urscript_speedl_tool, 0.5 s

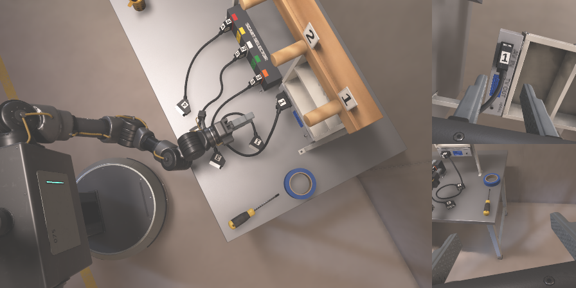R -158 751 -402, 70 51 50, 63 -12 -77, 110. L 115 995 239, 90 0 44, 0 -100 0, 42. Base. Camera 1963, 1 99 15, 100 -1 0

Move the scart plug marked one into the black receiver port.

speedl(in_tool([0.000, 0.000, 0.000, 0.00, 0.00, 0.00]), a=5) # right
rq_move(0) # right
speedl(in_tool([0.000, 0.000, -0.011, 0.00, 0.00, 0.00]), a=5) # left
rq_move(150) # left
set_base([0.000, 0.000, 0.000])
